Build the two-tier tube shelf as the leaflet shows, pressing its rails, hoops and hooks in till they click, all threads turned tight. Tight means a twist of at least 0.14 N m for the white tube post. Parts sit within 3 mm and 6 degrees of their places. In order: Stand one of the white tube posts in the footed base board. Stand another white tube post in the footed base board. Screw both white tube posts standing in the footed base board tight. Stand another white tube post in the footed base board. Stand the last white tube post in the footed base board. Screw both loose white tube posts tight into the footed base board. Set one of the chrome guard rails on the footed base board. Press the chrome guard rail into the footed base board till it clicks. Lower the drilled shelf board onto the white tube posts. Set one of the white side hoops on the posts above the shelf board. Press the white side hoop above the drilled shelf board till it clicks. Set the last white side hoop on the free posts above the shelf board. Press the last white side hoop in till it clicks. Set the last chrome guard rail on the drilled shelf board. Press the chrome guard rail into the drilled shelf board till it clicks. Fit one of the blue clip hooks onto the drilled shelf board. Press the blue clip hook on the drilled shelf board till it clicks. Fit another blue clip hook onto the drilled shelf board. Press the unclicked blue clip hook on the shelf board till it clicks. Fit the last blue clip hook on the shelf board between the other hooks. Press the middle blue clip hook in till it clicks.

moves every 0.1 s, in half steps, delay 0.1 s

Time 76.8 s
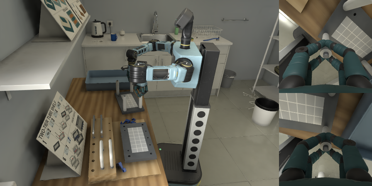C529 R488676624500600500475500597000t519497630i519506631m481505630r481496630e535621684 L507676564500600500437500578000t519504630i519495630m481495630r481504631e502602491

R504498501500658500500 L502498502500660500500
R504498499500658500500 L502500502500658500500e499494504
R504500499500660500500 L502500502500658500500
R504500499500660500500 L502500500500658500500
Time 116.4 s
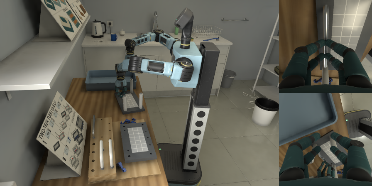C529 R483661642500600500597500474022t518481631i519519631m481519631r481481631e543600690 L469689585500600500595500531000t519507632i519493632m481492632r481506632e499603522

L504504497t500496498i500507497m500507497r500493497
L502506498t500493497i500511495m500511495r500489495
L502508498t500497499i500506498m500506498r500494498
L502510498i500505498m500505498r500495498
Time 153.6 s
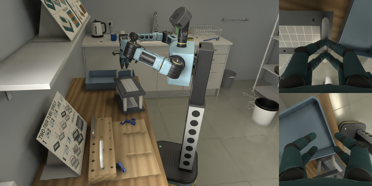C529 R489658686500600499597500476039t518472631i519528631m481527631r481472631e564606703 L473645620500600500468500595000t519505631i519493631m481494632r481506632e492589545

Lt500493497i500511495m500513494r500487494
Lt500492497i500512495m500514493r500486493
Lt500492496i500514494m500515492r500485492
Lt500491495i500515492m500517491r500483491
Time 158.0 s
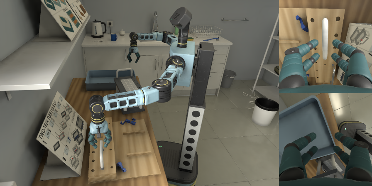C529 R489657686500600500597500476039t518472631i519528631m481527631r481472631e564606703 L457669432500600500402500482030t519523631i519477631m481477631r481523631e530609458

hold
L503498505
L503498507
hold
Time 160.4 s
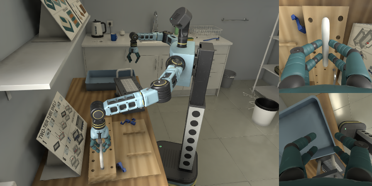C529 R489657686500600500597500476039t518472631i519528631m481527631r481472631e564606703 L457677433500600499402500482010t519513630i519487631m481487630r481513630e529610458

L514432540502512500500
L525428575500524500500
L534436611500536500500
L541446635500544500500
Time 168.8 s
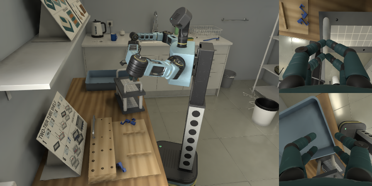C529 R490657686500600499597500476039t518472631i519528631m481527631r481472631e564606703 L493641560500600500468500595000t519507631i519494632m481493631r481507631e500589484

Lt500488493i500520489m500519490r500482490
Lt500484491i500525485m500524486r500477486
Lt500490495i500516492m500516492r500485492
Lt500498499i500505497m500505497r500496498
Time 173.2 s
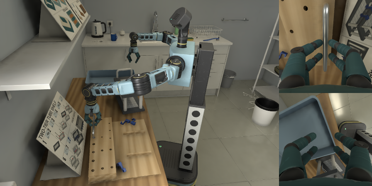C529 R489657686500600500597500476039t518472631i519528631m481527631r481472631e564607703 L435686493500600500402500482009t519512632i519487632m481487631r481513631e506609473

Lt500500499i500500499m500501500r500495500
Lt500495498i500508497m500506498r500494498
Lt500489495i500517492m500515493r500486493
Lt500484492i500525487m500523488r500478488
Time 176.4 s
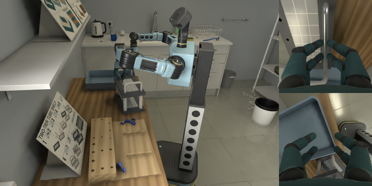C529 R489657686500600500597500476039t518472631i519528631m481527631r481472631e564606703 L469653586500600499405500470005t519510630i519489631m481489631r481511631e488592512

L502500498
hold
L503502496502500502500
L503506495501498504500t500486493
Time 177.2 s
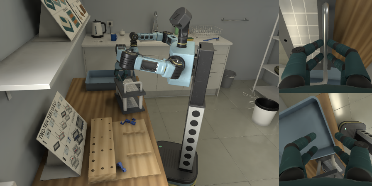C529 R489657686500600499597500476039t518472631i519528631m481527631r481472631e564606703 L469655585497600500405498469005t519510630i519489631m481489631r481511631e488592511

L503518496
L500520498
L500518498
hold
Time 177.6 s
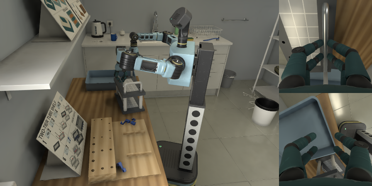C529 R489657686500600499597500476039t518472631i519528631m481527631r481472631e564606703 L469658585497600500405498469006t519510630i519489631m481489631r481511631e488593511

L502504498
hold
hold
Lt500493498i500513495m500512495r500488495
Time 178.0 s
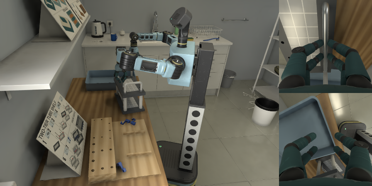C529 R490657686500600499597500476039t518472631i519528631m481527631r481472631e564606703 L469658585497600500405498469006t519511630i519489631m481489631r481511631e488594511

Lt500501500i500501500m500501500r500501500
Lt500502500i500498500m500498500r500502500
Lt500504500i500496500m500496500r500504500
Li500496500m500496500
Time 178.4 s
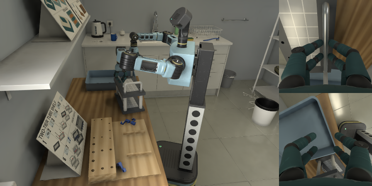C529 R490657686500600499597500476039t518472631i519528631m481527631r481472631e564606703 L469659585497600500405498469011t519514631i519486631m481487631r481514631e488594511

hold
Lt500502500i500497500m500498500r500502500
Lm500498500r500502500
hold
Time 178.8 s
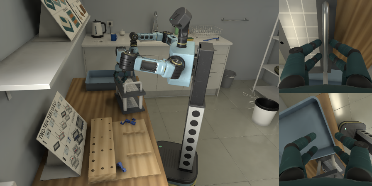C529 R489657686500600499597500476039t518472631i519528631m481527631r481472631e564606703 L469659585497600500405498469017t519516631i519483631m481484631r481516631e488594511

Lt500501500
hold
hold
L502490498500500498500
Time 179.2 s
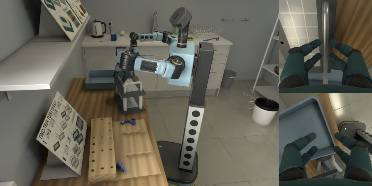C529 R489657686500600499597500476039t518472631i519528631m481527631r481472631e564606703 L469659585497600500405498469019t519517631i519482631m481483631r481517631e488594511

L503474496499500496500
L500468498499498494500t500495500i500506500m500505500r500495500
L500474498
Lt500495500i500506500m500505500r500495500
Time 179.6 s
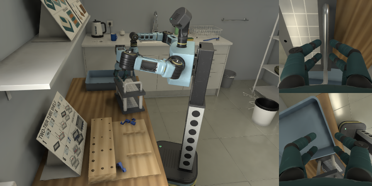C529 R489657686500600499597500476039t518472631i519528631m481527631r481472631e564606703 L469655585500600500405500469012t519514631i519486631m481486631r481514631e488593511

L503498496t500495500i500506500m500505500r500495500
L503502496t500495500i500506500m500505500r500495500
L503506496t500495500i500506500m500505500r500495500
L500510498t500495500i500505500m500505500r500495500
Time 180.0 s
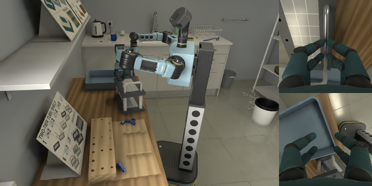C529 R489657686500600499597500476039t518472631i519528631m481527631r481472631e564606703 L469655585500600500405500469000t519508631i519493631m481491631r481509631e488593511

L500514498t500498500i500502500m500503500r500497500
L500516498t500492497i500513494m500512495r500488495
L502518498t500495497i500510495m500508496r500492496
L502524498
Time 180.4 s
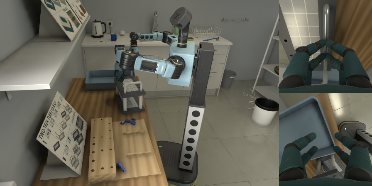C529 R490657686500600499597500476039t518472631i519528631m481527631r481472631e564606703 L469656585500600500405500468000t519506631i519495631m481495631r481506631e488593511

L500528498
L501530496
L500530498
hold
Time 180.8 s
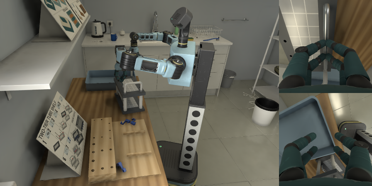C529 R490657686500600500597500476039t518472631i519528631m481527631r481472631e564606703 L469657585500600500405500468000t519507630i519495630m481495630r481506630e488594512

L500524498
L500516498
L500504498
L500490498
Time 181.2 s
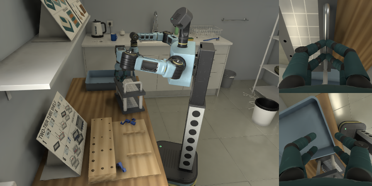C529 R490657686500600499597500476039t518472631i519528631m481527631r481472631e564607703 L469657585500600500405500468000t519507630i519495630m481495630r481506630e488594512

L500476498
L502466498t500494498i500510496m500508497r500491497
L503464496t500493498i500511495m500509496r500490496
L505474495t500492497i500512494m500511495r500489495
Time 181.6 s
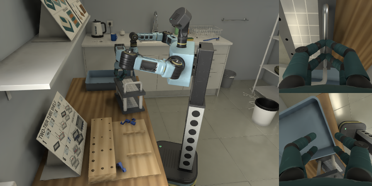C529 R489658686500600499597500476039t518472631i519528631m481527631r481472631e564607703 L469653586500600500405500469000t519506631i519495631m481494630r481506631e488592511

L503486496i500514493m500512494r500488494
Lt500491496i500515493m500513494r500487494
Lt500490495i500516492m500514493r500485492
Lt500489495i500517491m500515492r500484492
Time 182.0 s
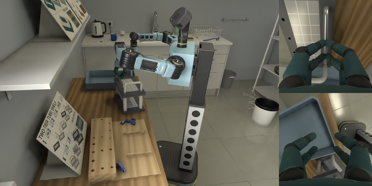C529 R489657686500600499597500476039t518472631i519528631m481527631r481472631e564606703 L469651585500600500405500469000t519506631i519495631m481495630r481506630e488591511

Lt500495498i500509496m500507497r500493497
Lt500499499i500504498m500502499r500497499
Lr500498499
L503500495i500504498r500497498
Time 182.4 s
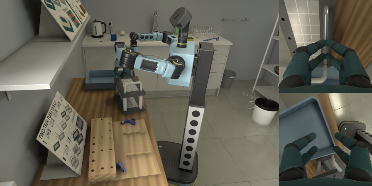C529 R490657686500600499597500476039t518472631i519528631m481527631r481472631e564606703 L469651585500600500405500469000t519507631i519495631m481493631r481506631e488591511

Lr500497498
hold
L501500496
hold
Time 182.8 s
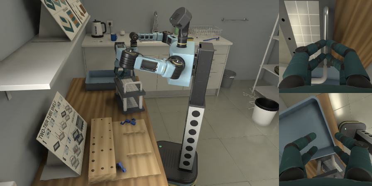C529 R489657686500600499597500476039t518472631i519528631m481527631r481472631e564606703 L469651585500600500405500469000t519507631i519495631m481494630r481507630e488591511

hold
L503476496t500498499e504484501
L504450493502502500500i500503498
L512432464504516501500t500503500i500497499m500497500r500502500
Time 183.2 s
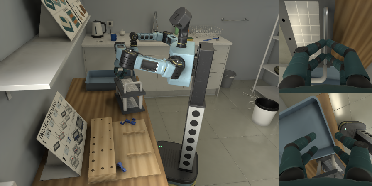C529 R489657686500600499597500476039t518472631i519528631m481527631r481472631e564606703 L469648585500600500405500469000t519507631i519495631m481494630r481507630e489590511

L521432429508534500500t500512501i500487501m500488501r500512501
L530454386513554499500t500518501i500481501m500482501r500518501
L537480354515568497500i500483500m500484500
L543500337517576495500i500490500
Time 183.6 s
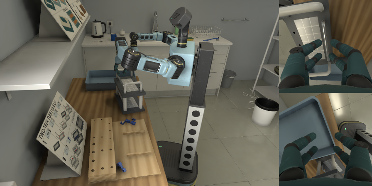C529 R490657686500600499597500476039t518472631i519528631m481527631r481472631e564606703 L473640570501600506400502493028t519523632i519479631m481479631r481521632e494589494

L545508334517578495500m500496500
L547512334517580495500m500499500
L546518338517578495500t500499500
L541536353515572497500
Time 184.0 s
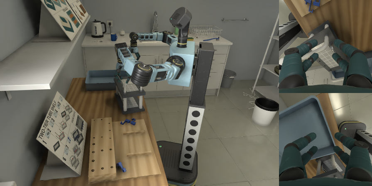C529 R489657686500600499597500476039t518472631i519528631m481527631r481472631e564606703 L480641544507599515407501536035t519526632i519475631m481475631r481525632e511599469

L537558375511560496500i500501500
L525584411507544497500r500499500
L516602444505528497500
L510612473
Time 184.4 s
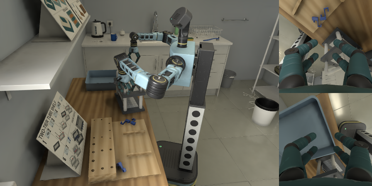C529 R490657686500600500597500476039t518472631i519528631m481527631r481472631e564606703 L484653527514597518421500561033t519525632i519476631m481475631r481525632e526607459

L506616489
L505618497
L502618498
L502618500
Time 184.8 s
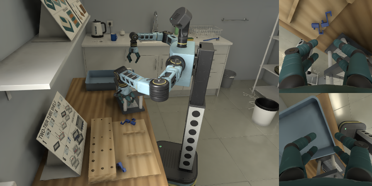C529 R489657686500600500597500476039t518472631i519528631m481527631r481472631e564606703 L485672526515597518422500563033t519525632i519476631m481475631r481524632e527609459

L502614500
L502598500
L502576498e478508510
L502546498e486502507
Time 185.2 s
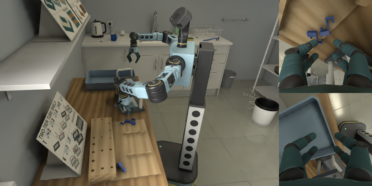C529 R489657686500600500597500476039t518472631i519528631m481527631r481472631e564606703 L485689526515597518422500563033t519525632i519476631m481475631r481524632e524612461

hold
hold
L502500500500500502500
hold
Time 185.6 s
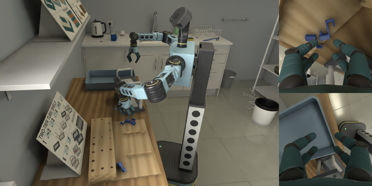C529 R489657686500600500597500476039t518472631i519528631m481527631r481472631e564606703 L485692526514597518422500563033t519525632i519476631m481475631r481524632e523612461

hold
L502500498
B496497500
B487490499
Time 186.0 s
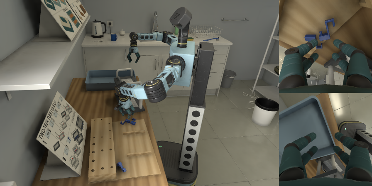C529 R490657686500600500597500476039t518472631i519528631m481527631r481472631e565606703 L485692526514597518422500563033t519525632i519476631m481475631r481524632e523612461

L504498501 B477483499
B473480499
B478484499
hold
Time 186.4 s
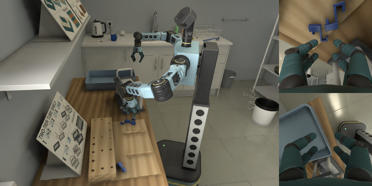C529 R501657691500600500597500476039t518472631i519528631m481527631r481472631e574606707 L495692530514597518422500563033t519525632i519476631m481475631r481524632e532612464

hold
hold
hold
hold
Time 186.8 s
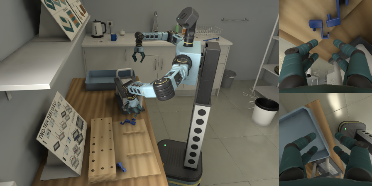C529 R500658691501600500597499476039t518472631i519528631m481527631r481472631e576606708 L495693531515597518422500563033t519525632i519476631m481475631r481524632e534612466

hold
hold
hold
hold
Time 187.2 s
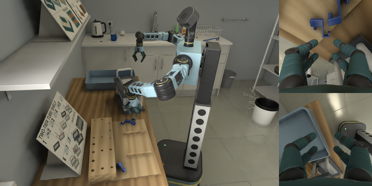C529 R502657691500600499597500476039t518472631i519528631m481527631r481472631e576606708 L497692531514597518422500563033t519525632i519476631m481475631r481524632e534612466

hold
hold
hold
L505520505496498499500
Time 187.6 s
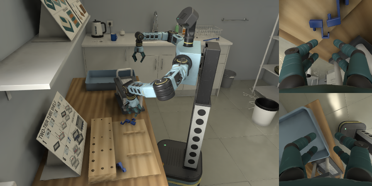C529 R501657691500600500597500476039t518472631i519528631m481527631r481472631e576606708 L496692531514597518422500563033t519525632i519476631m481475631r481524632e534612466

L504542509493498496500
L506554509493498496500
L506550509495500497500t500493500i500507500m500506500r500493500
L509544506t500497499i500503499m500502499r500497499
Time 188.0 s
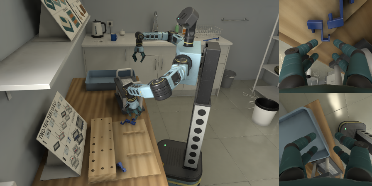C529 R501657691500600500597500476039t518472631i519528631m481527631r481472631e576606708 L497699532516598515422504562030t519523632i519477631m481476631r481523632e529613469

L509538504t500494498i500508498m500508498r500491498
L507526504t500494500i500505500m500505500r500494500
Lt500496501m500503501
Lt500502501i500498501m500503501r500496501
